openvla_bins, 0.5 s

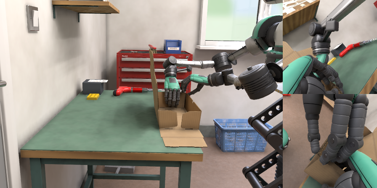R 166 50 1357, -2 97 23, 8 23 -97, 17, tips 15 29 123, 21 61 125, 3 61 125, -13 60 122, -27 60 110. L 228 -12 1346, -52 71 48, 67 68 -28, 15, tips 16 -32 124, 21 -61 125, 4 -63 126, -12 -58 122, -28 -59 109. Base. Camera 1152, 2 -97 -22

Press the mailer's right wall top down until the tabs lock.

123 128 128 128 128 128 36 128 129 128 128 128 128 128 127 127 128 128 128 128 128 128 130 135 130 128 128 128 40 128 128 128 128 128 128 128 127 128 128 128 128 128 128 128 128 128 128
